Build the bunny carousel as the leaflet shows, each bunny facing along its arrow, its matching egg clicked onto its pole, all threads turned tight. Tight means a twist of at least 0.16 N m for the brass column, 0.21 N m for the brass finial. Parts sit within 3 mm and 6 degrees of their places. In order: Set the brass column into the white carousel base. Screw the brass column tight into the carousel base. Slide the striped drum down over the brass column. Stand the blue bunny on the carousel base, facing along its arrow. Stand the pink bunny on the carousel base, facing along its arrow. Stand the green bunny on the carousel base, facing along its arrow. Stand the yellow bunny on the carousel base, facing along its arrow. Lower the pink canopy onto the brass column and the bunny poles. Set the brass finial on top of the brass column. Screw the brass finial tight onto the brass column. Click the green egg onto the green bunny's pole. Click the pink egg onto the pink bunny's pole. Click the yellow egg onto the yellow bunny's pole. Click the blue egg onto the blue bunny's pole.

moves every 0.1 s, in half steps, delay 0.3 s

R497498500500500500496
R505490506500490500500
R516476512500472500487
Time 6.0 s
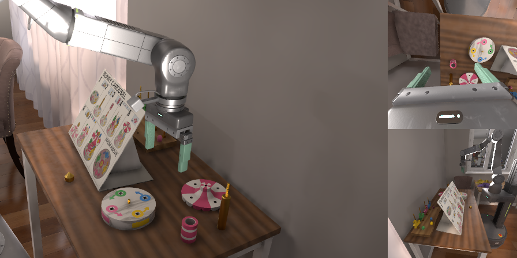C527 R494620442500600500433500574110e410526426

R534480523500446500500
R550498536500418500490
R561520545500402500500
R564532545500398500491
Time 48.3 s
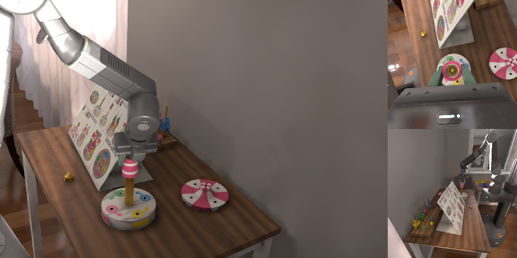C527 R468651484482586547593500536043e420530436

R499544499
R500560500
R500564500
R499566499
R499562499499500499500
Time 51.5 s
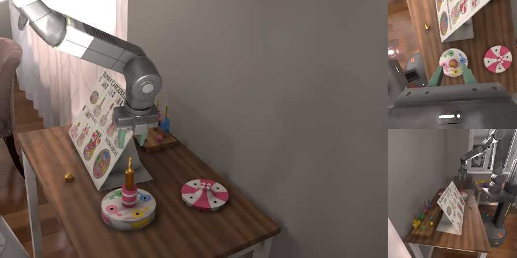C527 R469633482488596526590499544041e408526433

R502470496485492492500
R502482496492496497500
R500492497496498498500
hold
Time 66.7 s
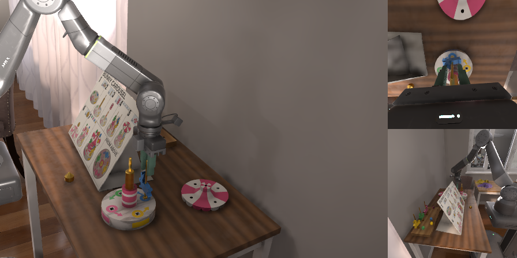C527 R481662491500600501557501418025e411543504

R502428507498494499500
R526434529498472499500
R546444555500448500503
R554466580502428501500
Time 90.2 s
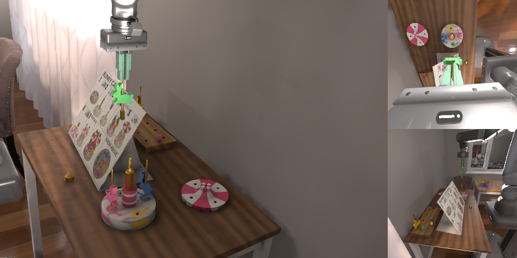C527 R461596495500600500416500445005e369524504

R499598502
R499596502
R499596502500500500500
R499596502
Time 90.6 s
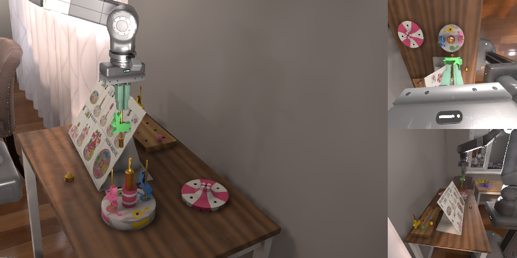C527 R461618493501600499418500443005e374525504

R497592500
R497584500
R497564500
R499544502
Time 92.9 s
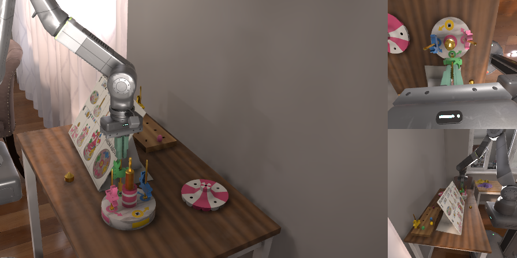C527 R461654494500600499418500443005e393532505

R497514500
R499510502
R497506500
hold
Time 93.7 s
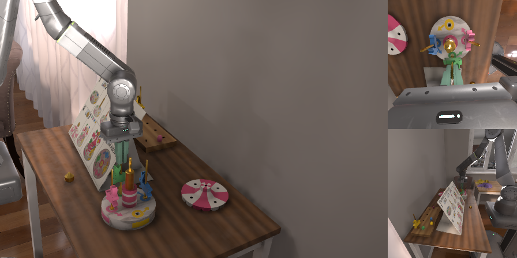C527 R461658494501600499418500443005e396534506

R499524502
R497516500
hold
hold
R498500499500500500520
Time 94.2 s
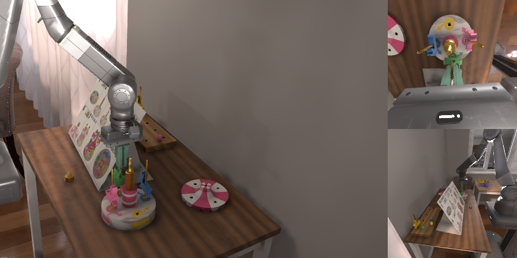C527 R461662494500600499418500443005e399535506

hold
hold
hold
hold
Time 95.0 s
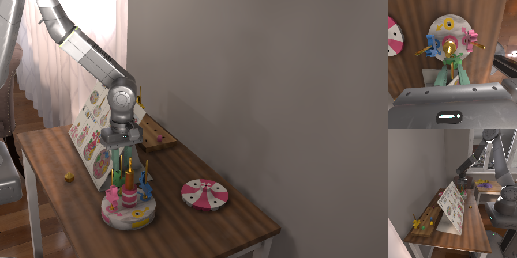C527 R461663494500600500418500443025e399536506

hold
hold
R497498500
hold
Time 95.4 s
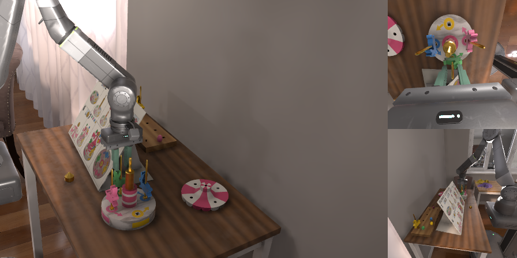C527 R461663494500600499418500443025e399536506

hold
hold
R497474500
R497448500
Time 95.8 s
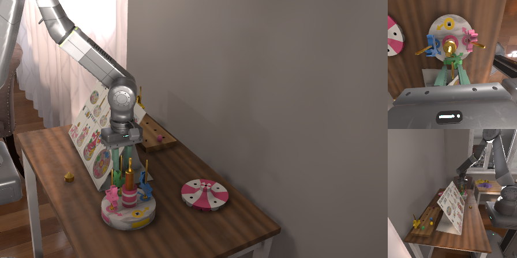C527 R461663494500600499418500443025e399536506

R497432500
R497424500
R497408503
R498394509500502500500
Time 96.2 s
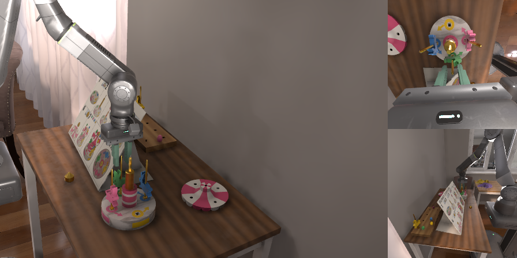C527 R461657494501600499418500443025e396534506

R497394529500510500500
R497404554499518502500
R498428586500526503500
R498454604502532501503
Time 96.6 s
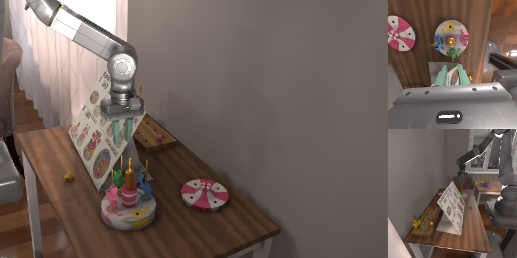C527 R461638494501600499417500444025e384529505

R498474614500536500500
R497488618500538500500
R497498618502538501500
R497500618503538500500
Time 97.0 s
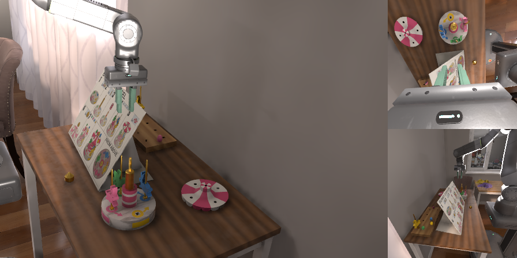C527 R461622511500600499409500460025e376526509

R497502618501538498500
R498502620501538498500
R500502618502538501503
R498502617502538501500
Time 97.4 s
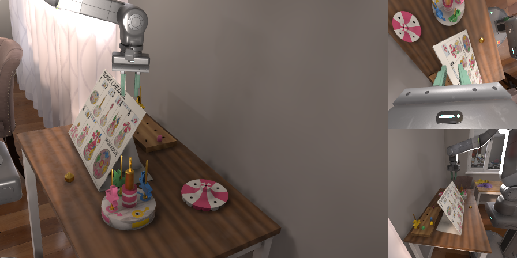C527 R460620536500600499401500487028e377527516

R497502618501538498500
R497500618501538498500
R496500616503538500500
R496500616503538500500
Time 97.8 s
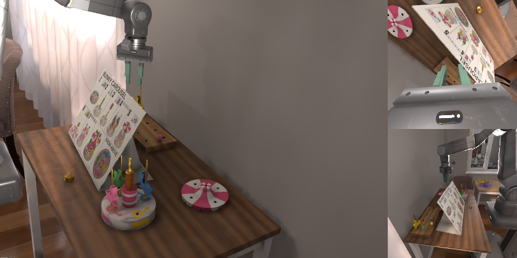C527 R460621562499600499401499515028e382531526

R498500617500536500500
R498502617500536500500
R498504617503538500503
R496504616503538500500
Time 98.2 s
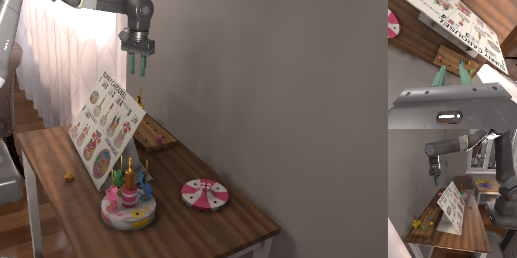C527 R460621588500600500409500543031e386536539

R496514613501536498500
R499528610501536498504
R498542594503532500500
R498556576502526501500
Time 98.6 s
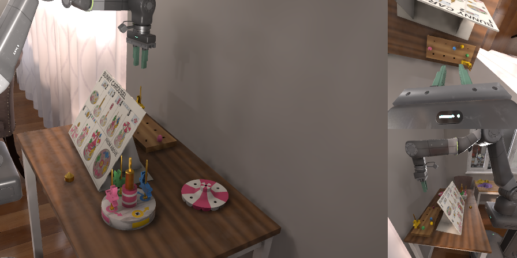C527 R460622614500600500425500566031e391546555

R498572550500516500500
R500582528501510498500
R500574510
R499558502
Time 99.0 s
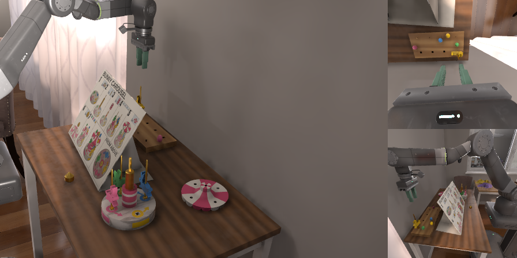C527 R459631635500600500442500582035e394561570

R500538497
R500522497
R500506497
hold
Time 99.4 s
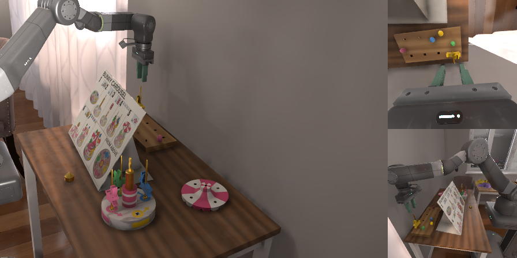C527 R459647639500600500446500584035e396567575

hold
hold
hold
hold
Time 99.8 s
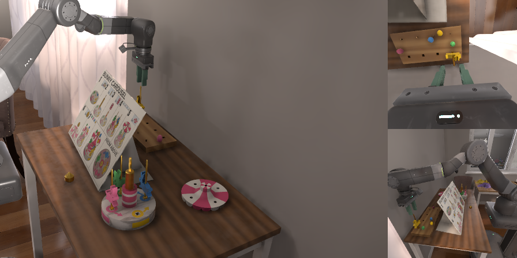C527 R459650639500600500446500584035e396568575

R501498496
R501498493
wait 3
R498518499
R497540497500498500500
R497552497
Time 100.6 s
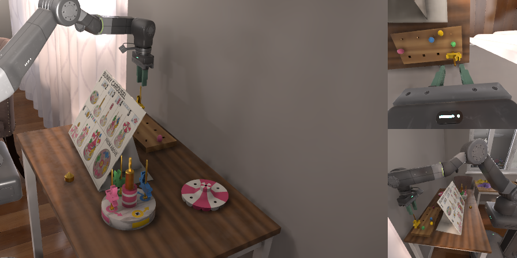C527 R460650639500600500446500584035e397567575

R498550496
R500538497
R500520497
R500508497
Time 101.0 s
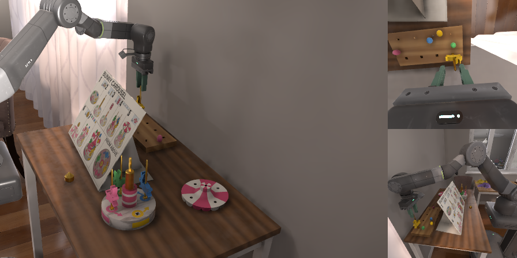C527 R459657639500600500445500584035e397569576

hold
hold
hold
R498498499502500501465
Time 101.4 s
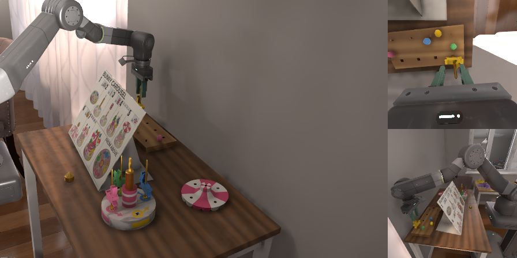C527 R459663639500600500445500584035e398571577

hold
R500498497500500500500
hold
hold
hold
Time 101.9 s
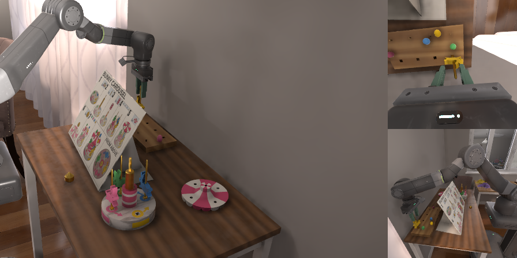C527 R459663639500600500445500584035e398571577

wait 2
R498472496
R499444494
R505416481500504500500
R510408462500510500500
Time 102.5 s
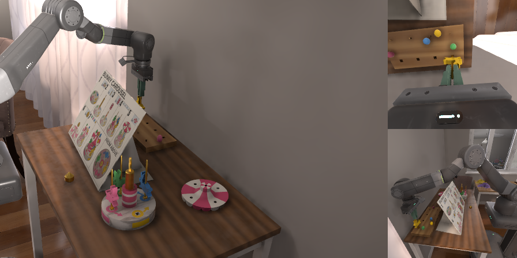C527 R459663639500600500445500584005e398572577

R519414433500516500500
R523430408500522500500
R529452392500526500500
R531468386500528500500
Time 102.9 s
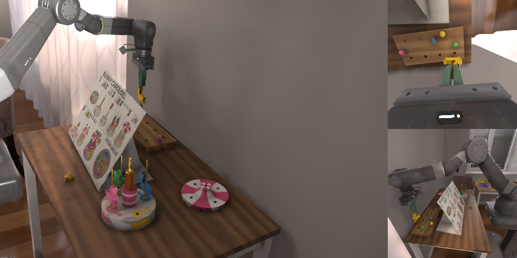C527 R460648635500600500448500585005e397564572

R533480383499530502500
R532486382499530502500
R532490382500530500500
R532488382498530499500
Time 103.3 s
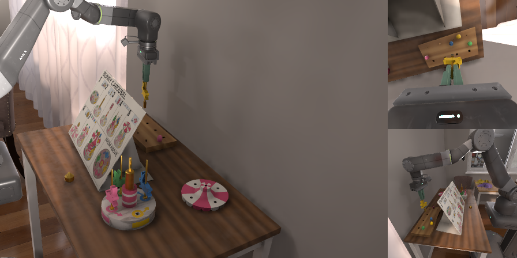C527 R466637614500600501465500594005e396552558

R532488382498530499500
R530488383500530500500
R530488383500530500500
R530488383500528500500
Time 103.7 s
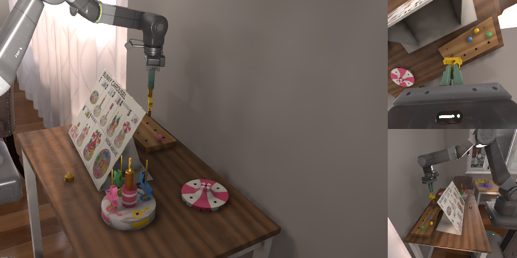C527 R474635588500600500487500599005e398545545

R532490382499528502500
R532490382497530500500
R530490383498530499500
R530488383498530499500
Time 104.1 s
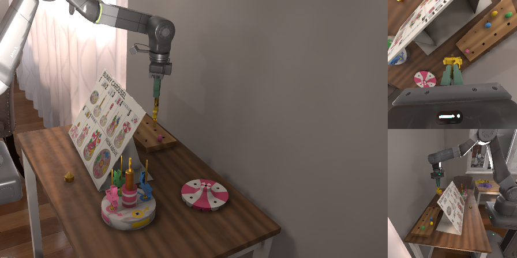C527 R481633563500600501509499600005e399541533

R530488383500530500500
R528490383500530500500
R523488382498530499500
R519488381498530499500
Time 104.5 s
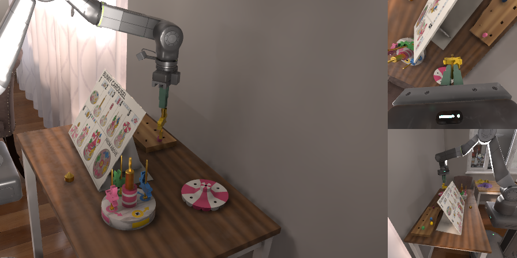C527 R488631537500600500531500595005e402540523

R506488381500532500500
R493488381500532500500
R472486385498532499500
R454490391497532500500
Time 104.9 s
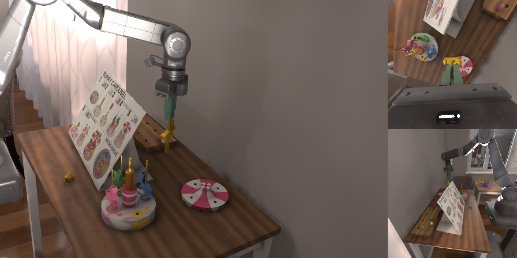C527 R494629512500600500552500586005e406540512

R438502401499530502500
R431522413500528500500
R444550436500522500500
R462572459500514500500
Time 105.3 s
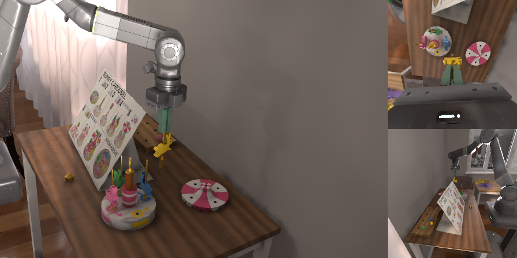C527 R489627487500600500571500570005e403538502

R481586479499506502500
R491582492
R494564501498500499500
R496546502
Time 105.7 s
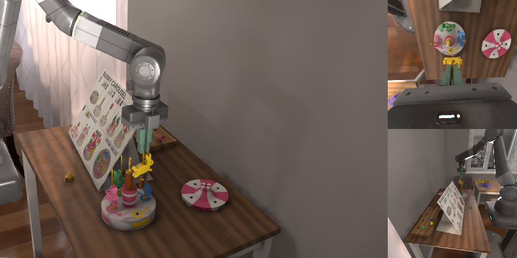C527 R478637472500600501581500558005e399536496

R496530502
R499518502
hold
R497500500
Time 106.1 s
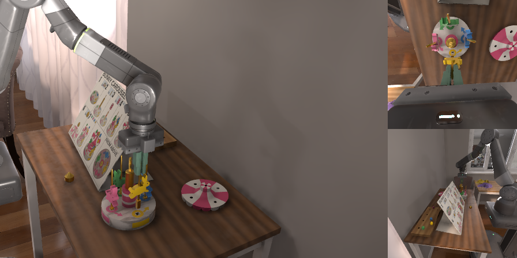C527 R477652471500600500582500557005e405539495

R497498500
hold
hold
hold
R497498503
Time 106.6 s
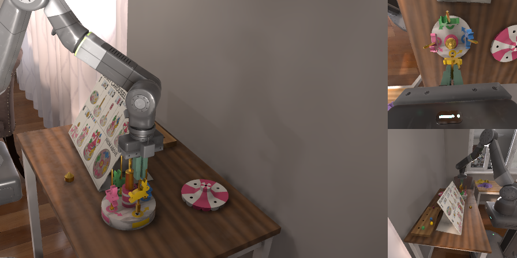C527 R477654471500600500582500557005e407540495

R496498505
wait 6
R497500500
R496504502
R497508503
R499512502
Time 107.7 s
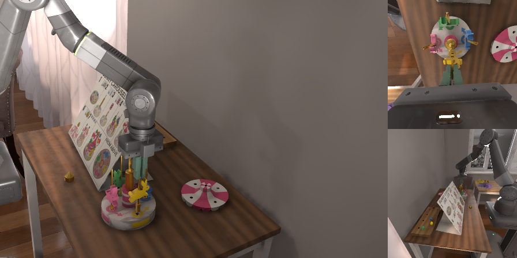C527 R477654471500600500582500557005e407540495

R497512500
R497510500
R497504500
hold
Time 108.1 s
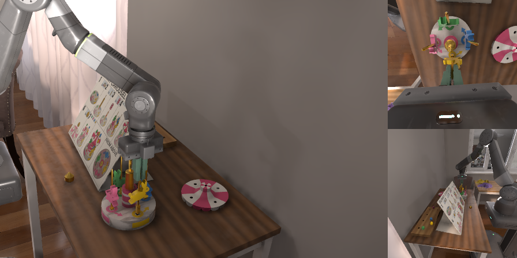C527 R477656472500600500582500557005e408541495

hold
R497510500
R497522500
R499524502
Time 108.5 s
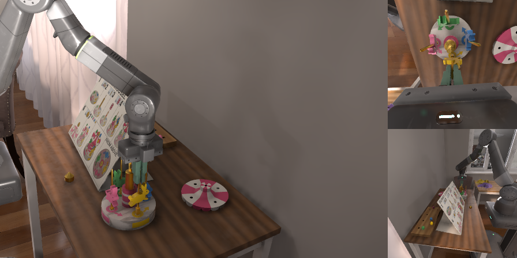C527 R477658471500600500582500557005e408541495

R499516502
R497506500
hold
hold
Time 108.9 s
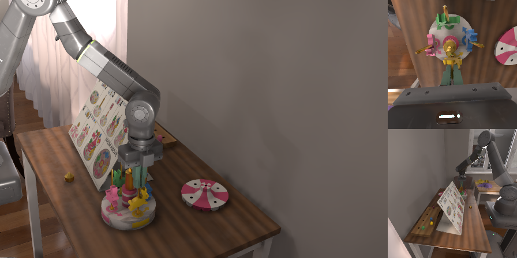C527 R477662472500600500582500557005e410543495

hold
R497500500500500500520
hold
hold
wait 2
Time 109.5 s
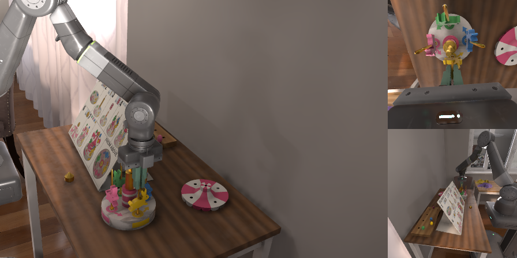C527 R477663471500600500582500557005e411543495

hold
hold
hold
R497472500
R499446502
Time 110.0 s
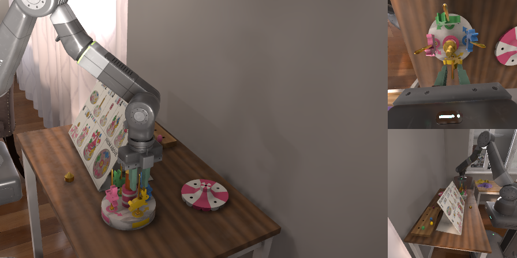C527 R477663471500600500582500557025e411543495

R503430505
R516434513500500500507
R546458535
R576488559500502500513
R591514572
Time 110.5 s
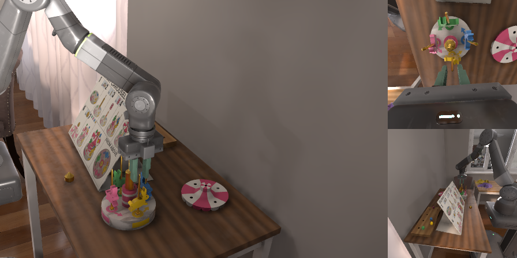C527 R477654472500600500582500557025e406540496

R593526573500502500506
R591532572
R589536572500502500506
R587542571
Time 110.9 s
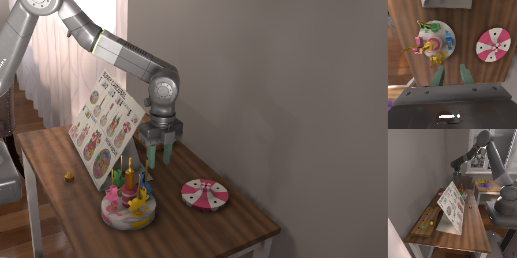C527 R492650482500600500582500557038e413545500

R585546566500500497504
R577552560
R565554550
R543556535
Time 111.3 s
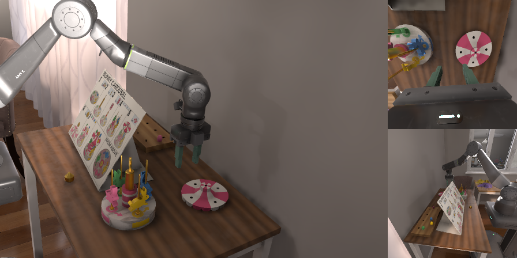C527 R512658498499600500583501556050e429560508

R523550519
R509536508
R500522503
hold
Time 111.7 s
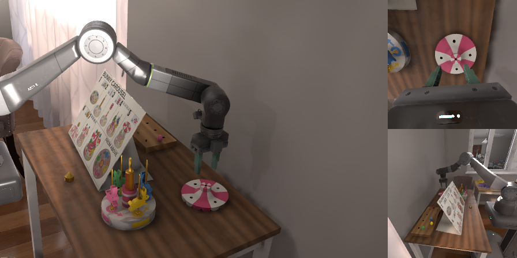C527 R526670509499600500583501556054e440576514

R497500500500502500500
hold
hold
hold
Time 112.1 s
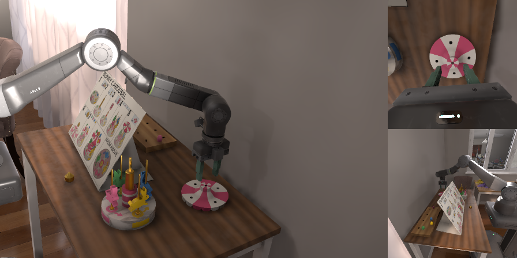C527 R527676510500600500583500556054e442580515

R497518500
R497536500
R497544500
R499540502
R496530502
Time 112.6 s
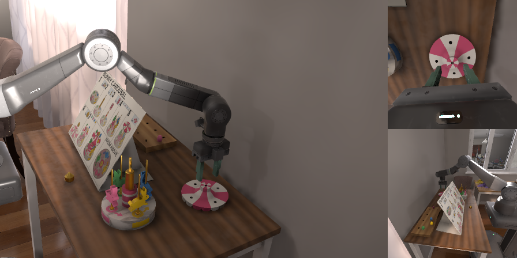C527 R527677510500600500584500555054e443581515

R496518502
hold
hold
R500498500
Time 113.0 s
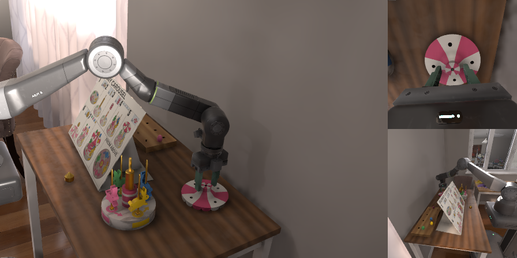C527 R527686510499600500584501555054e445586515

hold
R497498500
R497498500498500499460
R497498500498500499460
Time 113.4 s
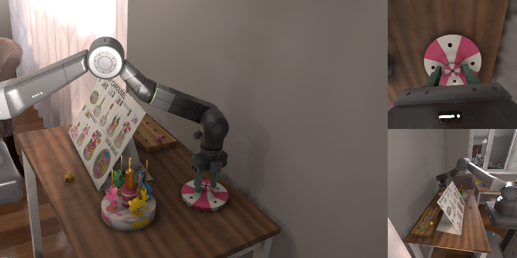C527 R527687510500600500584500555054e445586515

R497498500500498500460
hold
R497498500501500498460
R497498500501500498490
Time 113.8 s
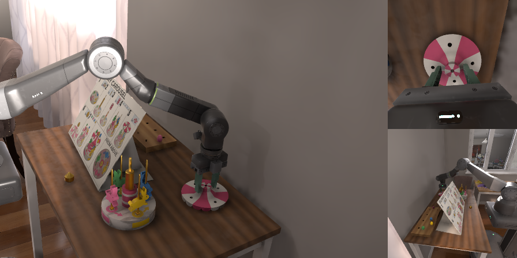C527 R528687510500600499584500555054e445586515

R497498500500500500490
R497498500500500500490
hold
hold
